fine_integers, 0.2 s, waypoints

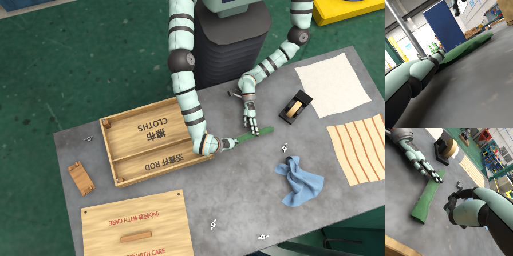R 589 -236 940, 0 4 -100, 14 99 4, 0, tips 27 65 79, 24 92 102, 4 34 54. L 496 -89 819, 50 -29 -82, -86 -6 -50, 27, tips 47 -87 62, 23 -121 81, 6 -132 82. Base. Camera 821 -466 2091, -29 10 -95, 31 95 1
58854,-23618,94026,2163,31330,665,0,2726,6518,7932,2390,9183,10235,415,3410,5383,49642,-8863,81879,-19976,20364,-8746,2672,4654,-8717,6228,2256,-12091,8099,574,-13208,8175,0,0,0

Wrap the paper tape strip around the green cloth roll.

58972,-23625,93991,2168,31338,665,0,2722,6510,7930,2396,9176,10239,424,3327,5430,52452,-8902,81509,-19987,20504,-8701,2332,4655,-8711,6235,2245,-11960,8225,98,-12609,8588,22,-26,-1
